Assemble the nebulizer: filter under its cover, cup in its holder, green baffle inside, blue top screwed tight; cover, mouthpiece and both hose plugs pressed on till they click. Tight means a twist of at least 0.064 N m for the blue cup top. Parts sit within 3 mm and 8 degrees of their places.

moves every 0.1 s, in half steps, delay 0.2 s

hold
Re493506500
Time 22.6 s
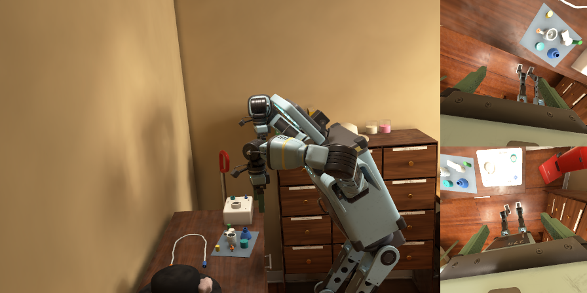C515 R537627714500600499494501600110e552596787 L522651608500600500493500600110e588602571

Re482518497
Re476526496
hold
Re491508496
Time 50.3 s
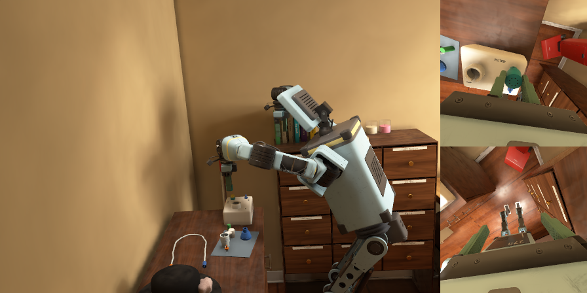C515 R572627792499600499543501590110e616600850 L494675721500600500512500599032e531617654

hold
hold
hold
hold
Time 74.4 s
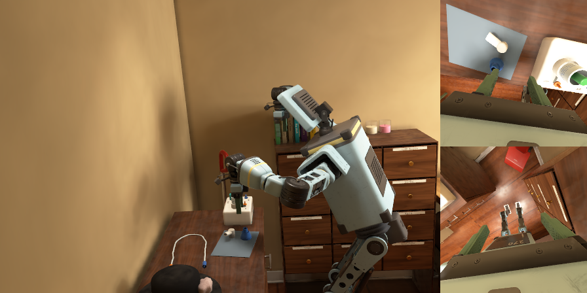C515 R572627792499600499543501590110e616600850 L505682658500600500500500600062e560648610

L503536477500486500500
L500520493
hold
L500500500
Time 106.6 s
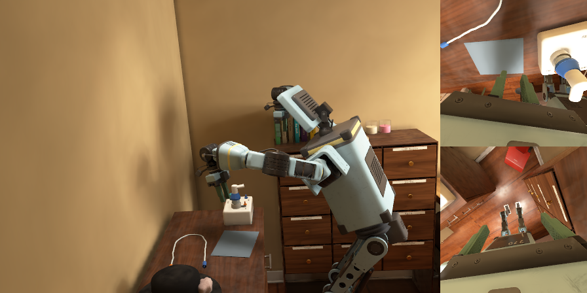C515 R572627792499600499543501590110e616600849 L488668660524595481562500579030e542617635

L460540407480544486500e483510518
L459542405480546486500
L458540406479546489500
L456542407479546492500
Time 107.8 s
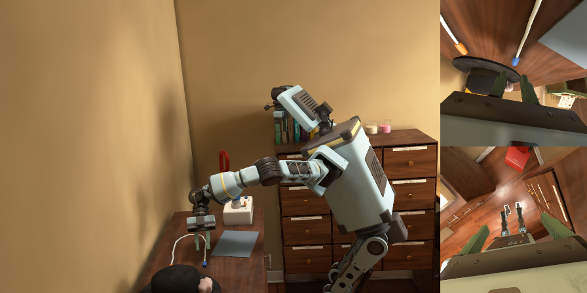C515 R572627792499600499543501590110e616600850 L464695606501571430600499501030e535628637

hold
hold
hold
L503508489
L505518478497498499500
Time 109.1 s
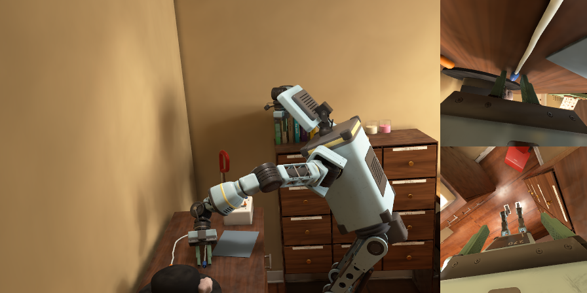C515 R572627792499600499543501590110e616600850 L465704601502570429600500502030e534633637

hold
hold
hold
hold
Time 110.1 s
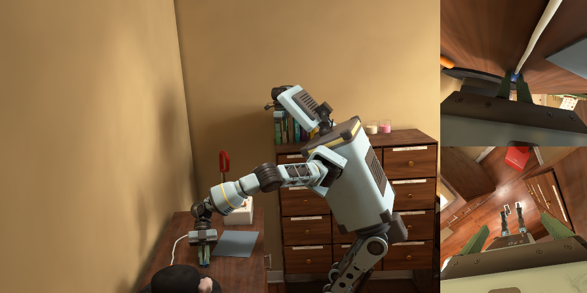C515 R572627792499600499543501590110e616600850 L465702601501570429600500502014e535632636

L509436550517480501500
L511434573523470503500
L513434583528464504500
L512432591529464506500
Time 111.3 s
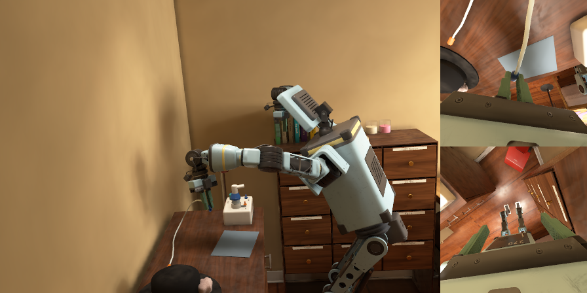C515 R572627792499600499543501590110e616600850 L474663650515597482576500565014e540614639

L542478589521464523500e534502456
L545484587519464524500
L548488588517464525500
L554494589515464526500
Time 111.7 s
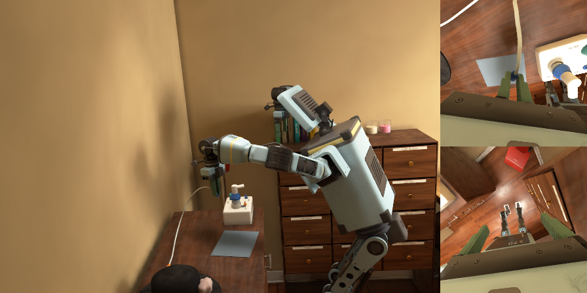C515 R572627792499600499543501590110e616600850 L483658670500600499555501583014e548614631

L556498590514464527500
L558500589511462526500
L557502587509462527500
L555504584509464530500
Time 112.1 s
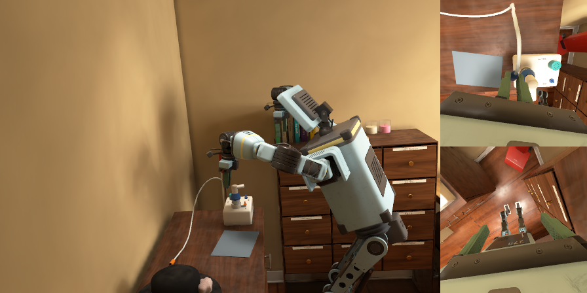C515 R572627792499600499543501590110e616600850 L495656689480598505530501595014e553612627

L554504577506464529500e507454531
L548504569503464528500e504442549
L543506563501464529500e503432568
L542510559499464529500e500434582
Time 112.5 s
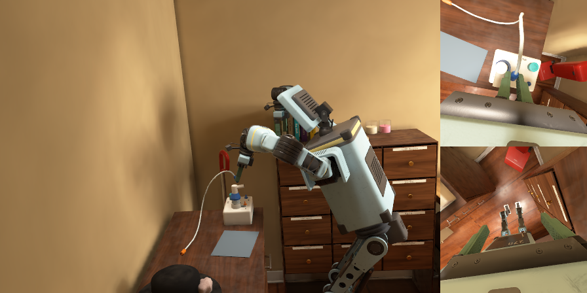C515 R572627792499600499543501590110e616600850 L506657706458591500503501600014e555601634

L544518553498466527500e483452592
L545536552497468525500e460474604
L542554550496470524500e442496617
L524568532495474519500e424534602
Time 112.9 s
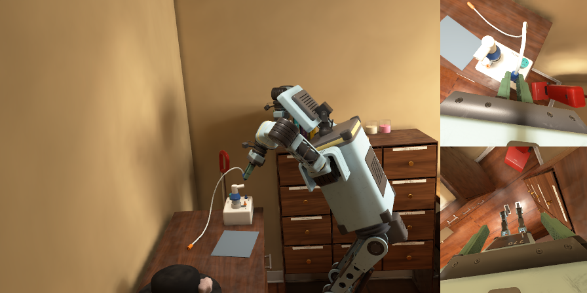C515 R572627792499600499543501590110e616600849 L516660718442580486478501597014e551590654

L503570510495476519500e408576569
L484558493497484514500e428578532
L473540486e462552499
L477518488
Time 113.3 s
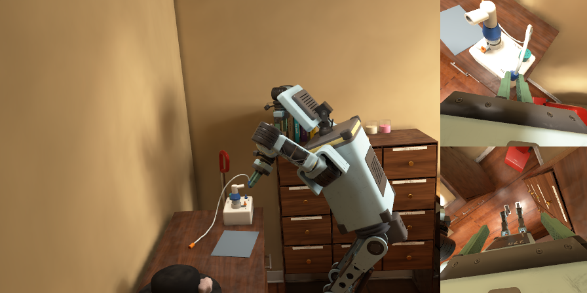C515 R572627792499600499543501590110e616600850 L517675722435571472461501592014e535602670

hold
hold
L500500500
hold
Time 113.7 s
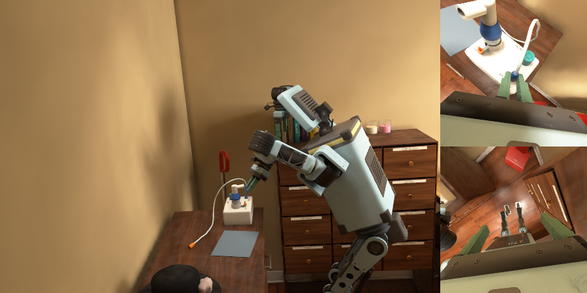C515 R572627792499600499543501590110e616600850 L515677720435571472461500592014e533605668

hold
L500500500
hold
hold
hold
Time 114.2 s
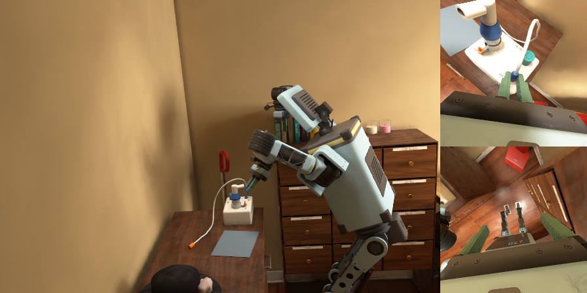C515 R572627792499600499543501590110e616600850 L514677720435571472461500592014e533605668

L496504500
L493506500
L493508500e492514498
L496510500e487522498
L498512501e487522498
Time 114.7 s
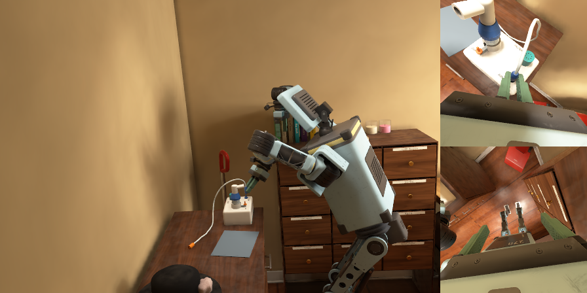C515 R572627792499600499543501590110e616600850 L513678720435571472461501592014e532607668

L498510501e490518499
L500510500e493512500
L500510500
hold
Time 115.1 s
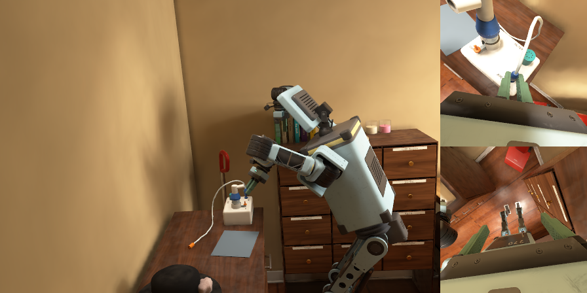C515 R572627792499600499543501590110e616600850 L513680720435571472461500592014e530610668

hold
L500500500501500497500
hold
hold
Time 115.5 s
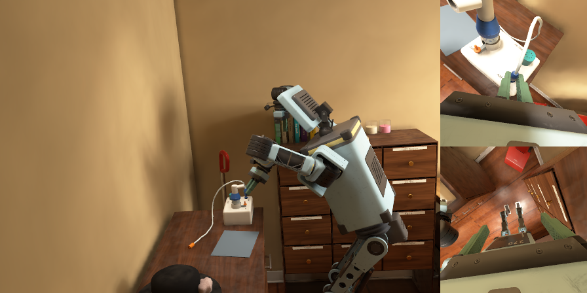C515 R572627792499600499543501590110e616600850 L513680720435570472461501592014e530610668

hold
hold
hold
L501506502
L501512502
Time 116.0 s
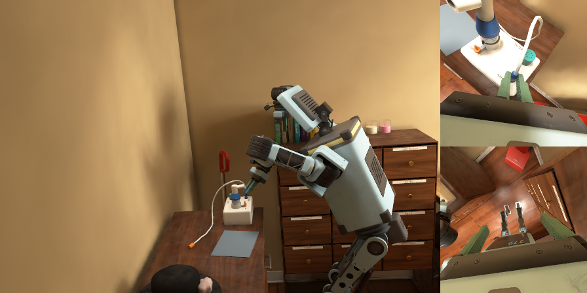C515 R572627792499600499543501590110e616600850 L513680720435571472461500592014e530610668

L500516500
L500522500
L501522502502500496500
L501520502
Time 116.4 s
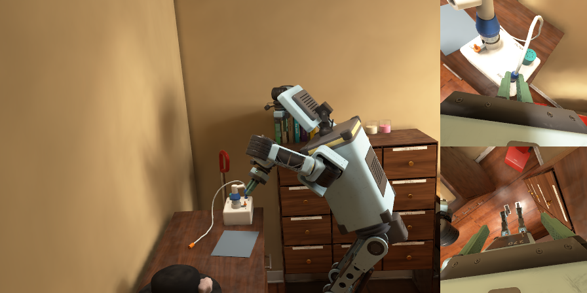C515 R572627792499600499543501590110e616600850 L513682720434570471460500592014e530611669

L501524502
L501530502
L501532502
L501530502
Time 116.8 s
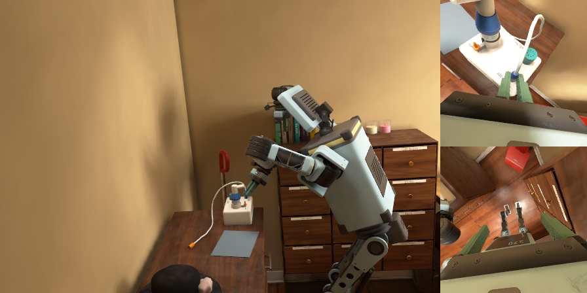C515 R572627791499600499543501590110e616600850 L513683720434569471460500592014e529611670

L501532502
hold
hold
hold
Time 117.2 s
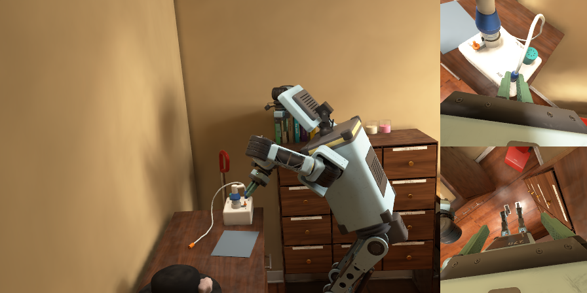C515 R572627791499600499543501590110e616600850 L513684720433568471460500592014e529612671

L501518502
L501512502
L501504502
L501498502
hold
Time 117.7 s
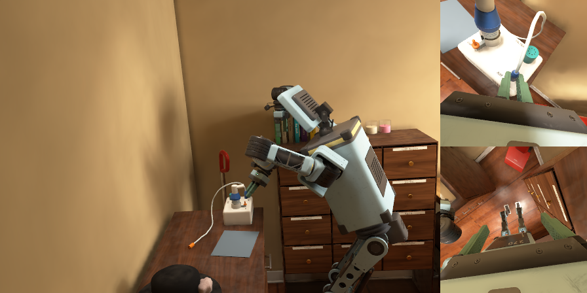C515 R572627792499600499543501590110e616600850 L513684720434570471460500592014e529612670

hold
hold
hold
L501498502500500500515
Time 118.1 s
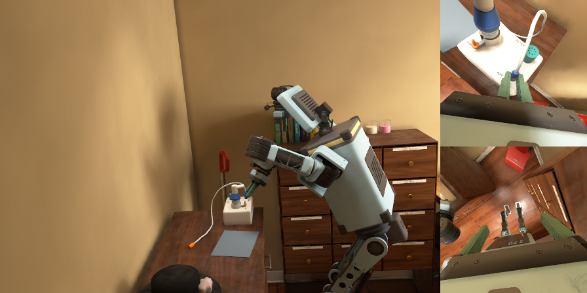C515 R572627792499600499543501590110e616600849 L513684720435571472460500592014e529611669

hold
hold
L500500500
hold
hold
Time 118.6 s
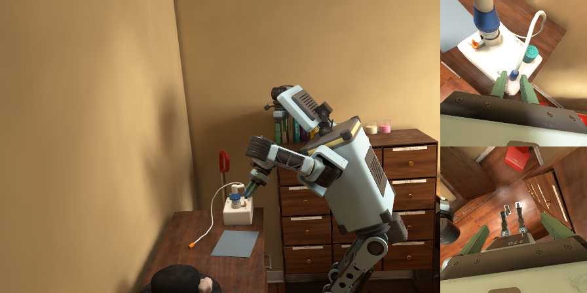C515 R572627792499600499543501590110e616600849 L513683720435571472460500592029e529611669

R500500500
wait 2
L511486503
L521470508
L527454510e512478504
L526446508499502498500e515476493
L511442498503516489500
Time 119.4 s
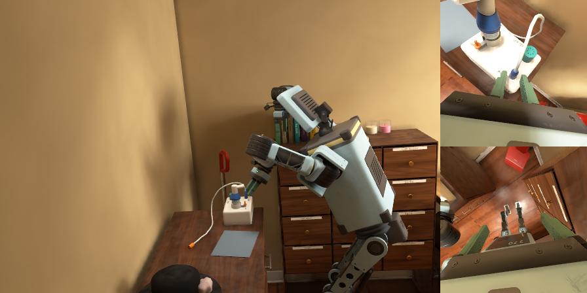C515 R572627792499600499543501590110e616600849 L516679721435571472460500592029e531608670

L493442488505530481500
L475440473507542473500
L460440461506550468500
L450450451504552467500
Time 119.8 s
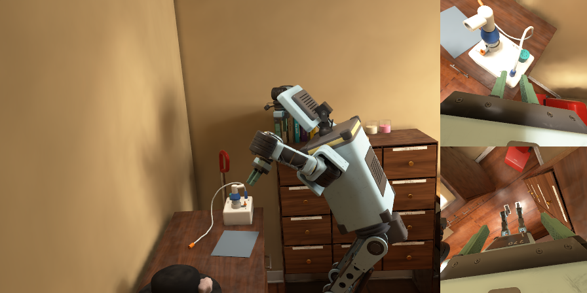C515 R572627792499600499543501590110e616600850 L516664719441580487480501598029e537607652

L444462445500552469500e528568406
L444476445497554467500
L448486445491556466500
L448490440488558468500
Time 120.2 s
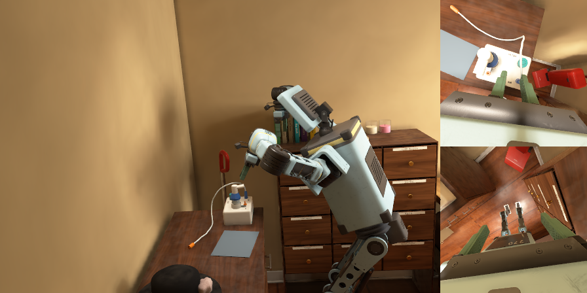C515 R572627792499600499543501590110e616600850 L505656707462592507518500598029e543621631

L445496435485560467500
L439502429481560469500
L437506426478558471500
L437514426473558474500
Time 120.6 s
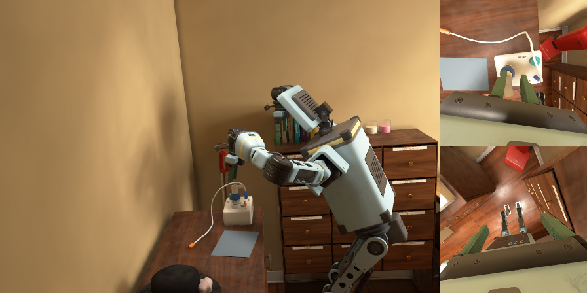C515 R572627792499600499543501590110e616600849 L495655695486599509554499584029e542623631

L437520426470560478500
L438528428468560482500e476478549
L438536428466558486500e483466552
L439542429463558489500
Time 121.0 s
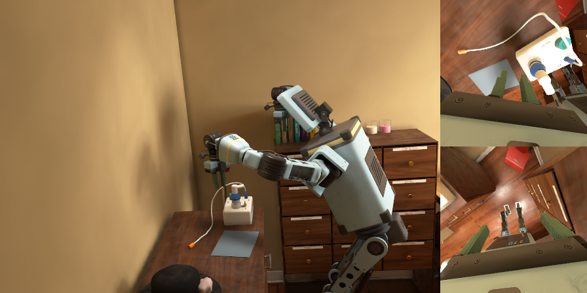C515 R572627792499600499543501590110e616600849 L480660677508599489587499549029e537620640

L440552431463558492500
L439562434460560496500
L439568437461560500500
L439572441461560505500
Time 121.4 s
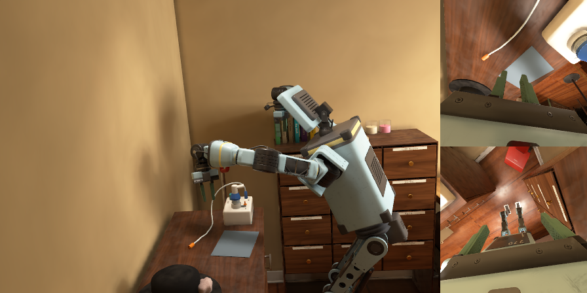C515 R572627792499600499543501590110e616600849 L467670662504592461600499509029e533620647

L438574444463560508500
L441574449465558512500
L446570458467554515500
L463562473478536511500
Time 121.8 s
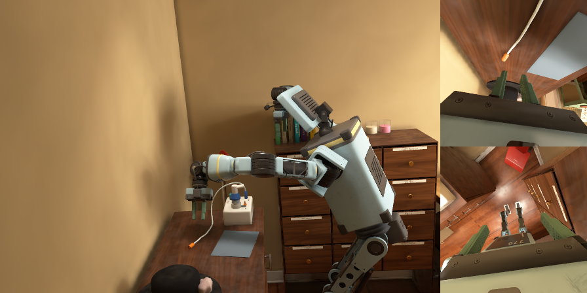C515 R572627792499600499543501590110e616600849 L456684651483580442596500471029e531625646

L482550490491516505500
L494528501
L499510503
hold
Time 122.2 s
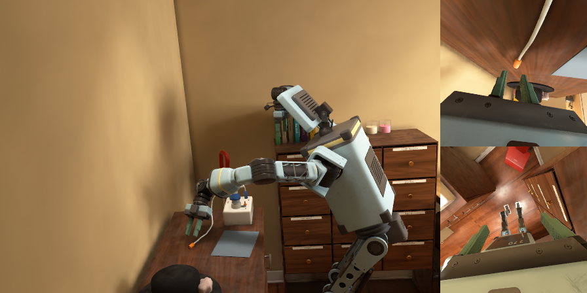C515 R572627792499600499543501590110e616600849 L450696645466571438588500452029e531629644

hold
hold
L498508489
L497514476
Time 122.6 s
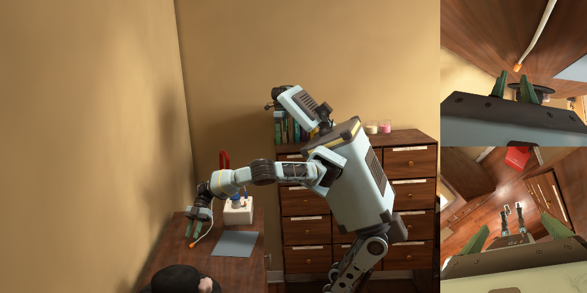C515 R572627792499600499543501590110e616600849 L450696645466571438588500452029e531629644

L496522474
L497524483
L498526489
L500524496
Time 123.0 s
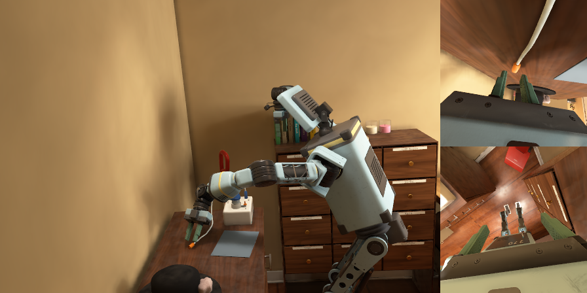C515 R572627791499600499543501590110e616600849 L449700641466571438588500452029e531632643

L499514498
hold
hold
L501500502500500500480
